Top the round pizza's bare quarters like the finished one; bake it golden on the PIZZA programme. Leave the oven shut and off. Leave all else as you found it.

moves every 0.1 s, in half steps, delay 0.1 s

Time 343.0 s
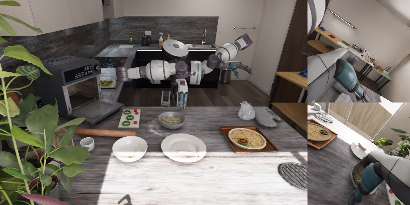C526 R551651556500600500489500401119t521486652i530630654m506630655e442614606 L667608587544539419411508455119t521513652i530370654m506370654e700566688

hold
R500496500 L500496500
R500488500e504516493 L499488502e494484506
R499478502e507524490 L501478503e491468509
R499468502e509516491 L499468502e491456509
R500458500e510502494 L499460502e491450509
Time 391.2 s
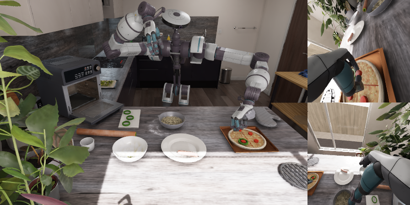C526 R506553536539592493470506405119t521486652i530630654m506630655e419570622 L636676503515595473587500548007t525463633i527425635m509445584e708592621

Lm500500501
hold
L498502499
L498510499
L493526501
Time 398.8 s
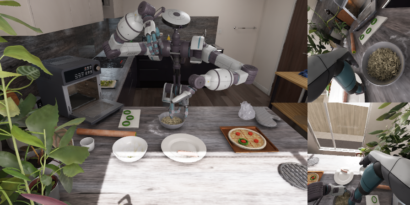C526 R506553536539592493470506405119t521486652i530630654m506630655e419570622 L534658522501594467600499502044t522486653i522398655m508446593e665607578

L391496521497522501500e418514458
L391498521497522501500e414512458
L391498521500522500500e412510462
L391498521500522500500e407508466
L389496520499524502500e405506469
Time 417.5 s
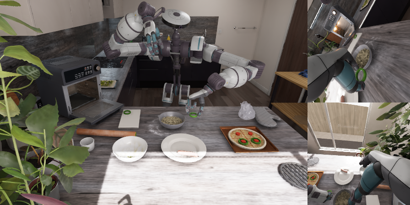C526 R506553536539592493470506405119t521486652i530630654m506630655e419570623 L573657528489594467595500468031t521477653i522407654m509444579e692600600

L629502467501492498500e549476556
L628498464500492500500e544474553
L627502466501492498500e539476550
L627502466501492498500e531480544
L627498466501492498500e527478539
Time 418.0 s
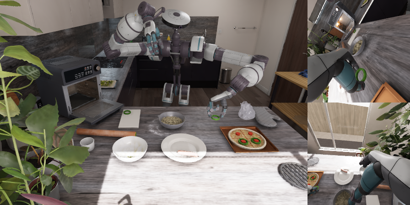C526 R506553536539592493470506405119t521486652i530630654m506630655e419570623 L607657519492594467597500475031t521477653i522407654m509444579e703593614

L629500467500492500500
L627502466498492499500
L627504466499492497500
L619520469501494498500
L606542471501494498500
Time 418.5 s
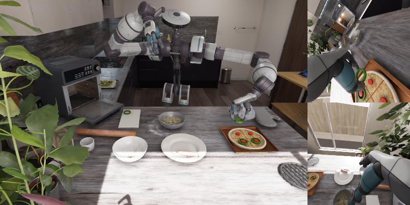C526 R506553536539592493470506405119t521486652i530630654m506630655e419570623 L641658510494594467598500481031t521477653i522407654m509444579e708590622

L584562479499494497500
L556564485
L530548491
L511522497
L503504499
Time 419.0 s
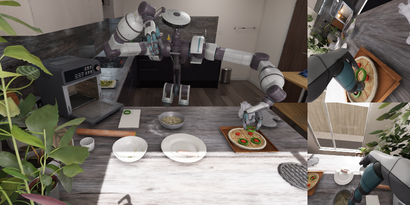C526 R506553536539592493470506405119t521486652i530630654m506630655e419570623 L654671506495594467599500484031t521477653i522407654m509444579e708593621

hold
hold
hold
L504518497t501493499
L506534497
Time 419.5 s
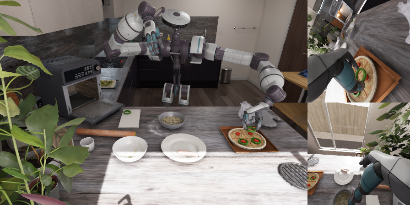C526 R506553536539592493470506405119t521486652i530630654m506630655e419570623 L655672506495594466599499484031t521477653i522407654m509444579e707593621

L504538497
L501528498
L500516500
hold
hold
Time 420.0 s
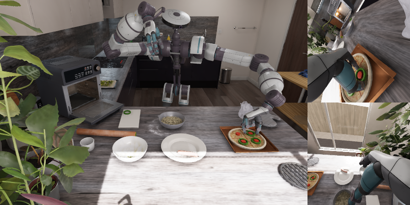C526 R506553536539592493470506405119t521486652i530630654m506630655e419570623 L655679506495594466599499484030t522477653i522407654m509444579e707595620

hold
Lt500496500i500505500
L500498500t500499500i500502500
Lt500501500i500499500
hold
Li500499500
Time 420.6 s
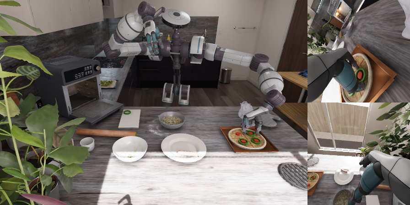C526 R506553536539592493470506405119t521486652i530630654m506630655e419570623 L655678506495594466599499484033t522479653i521406655m509444579e707595620

L497494501t500501500i500499500
L495472502t500503500i500497500e504484502
L488444505500502500500t500508500i500493500m500501504
L471420512500506500500m500501508
L451412519502508501500m500502509
L422430526502512501500m500500507
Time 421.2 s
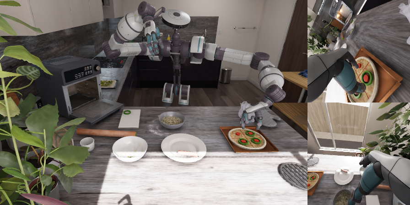C526 R506553536539592493470506405119t521486652i530630654m506630655e419570622 L652668507495594466598499482042t522485653i521399655m509445583e708591622

L398456534500518500500m500500506
L382484539500520500500
L378494541502520501500
L377500543502520501500m500500501e480512466
L377500543502520501500
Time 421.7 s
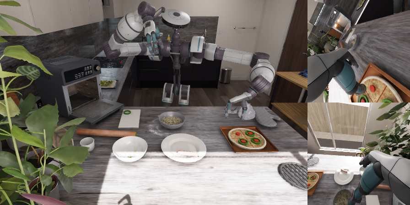C526 R506553536539592493470506405119t521486652i530630654m506630655e419570622 L622657518490594468594499466044t522487653i521398655m509446592e705592617

L377500543499520502500
L376502545501520503500
L377500543502520501500
L375500542502522501500e457522445
L375500542500522500500
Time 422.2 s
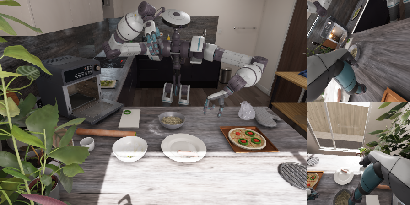C526 R506553536539592493470506405119t521486652i530630654m506630655e419570622 L589657529484594471586499450044t522487653i521398655m509446593e696598605

L377500543500520500500
L377500543502520501500
L377500543501520503500e433524439
L377500543499520502500e427520438
L377500543500520500500e419522439
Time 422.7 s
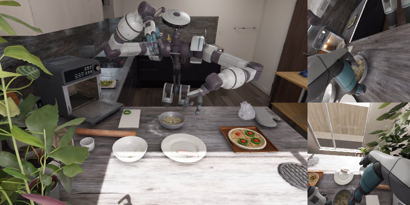C526 R506553536539592493470506405119t521486652i530630654m506630655e419570622 L559657540479594474576499436044t522487653i521398655m509446593e683604592

L377502543502520501500e411526438
L376498540500520500500e406522443
L377500543500520500500e401520444
L376498545499520502500e396518449
L377502543500520500500e391518453
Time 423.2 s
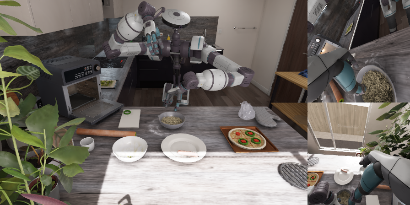C526 R506553536539592493470506405119t521486652i530630654m506630655e419570622 L523657553475594479562499421044t522487653i521398655m509446593e653611573

L376498540500520500500e384512458
L377500543500520500500e381510463
L376502545499518502500e380510470
L377500543499518502500e376508477
L378498541499520502500e371504483
